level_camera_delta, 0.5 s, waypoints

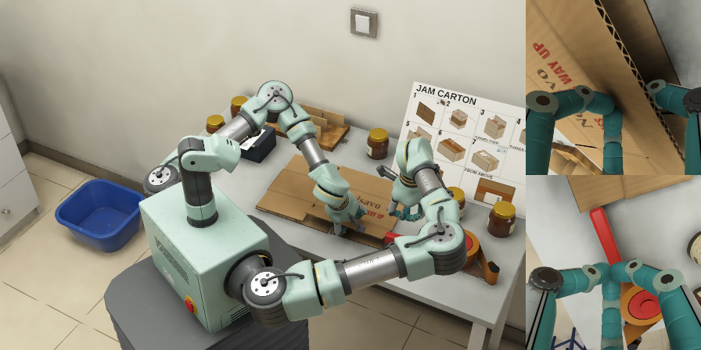R 289 1243 1242, 2 99 15, 96 -6 27, 0, tips 0 -10 143, 6 1 143, -5 1 143. L 150 1356 1353, 24 88 41, -44 48 -76, 8, tips 0 19 134, 7 -4 133, -7 -5 133. Base. Camera 1380, -5 65 75, 100 7 0

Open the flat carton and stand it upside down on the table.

R463505467503466481507t500518489i476487478m524486477 L502495504468500519505t500476482i476514473m524514472 B500500500
